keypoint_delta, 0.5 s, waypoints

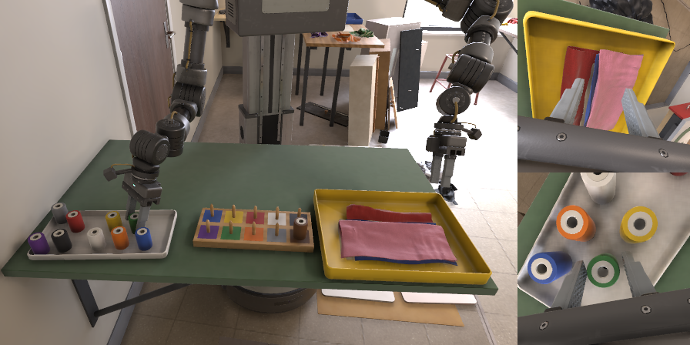R -320 622 695, -27 93 -27, -71 0 70, 47. L 493 526 759, -8 90 -44, -4 -44 -90, 50. Base. Camera 664, 1 55 83, 100 -1 0

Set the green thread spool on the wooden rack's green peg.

R500500500497501503504501497 L500500500 B500500500
